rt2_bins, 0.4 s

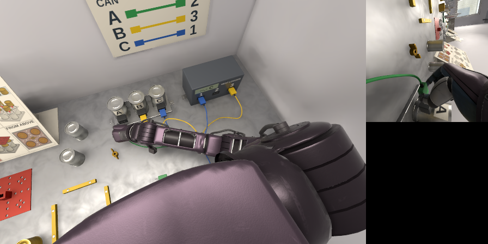R 432 75 56, 65 -6 -76, 10 99 1, 9, tips 12 24 104, 13 55 105, 5 37 53, -9 35 47, -18 35 43. Base. Head -26 65. Camera 105 -28 675, 38 -18 -91, -43 -90 0

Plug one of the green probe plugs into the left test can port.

0 132 128 127 133 130 119 255 128 128 128 128 128 128 128 128 128 128 128 128 128 128 128 128 128 128 128 128
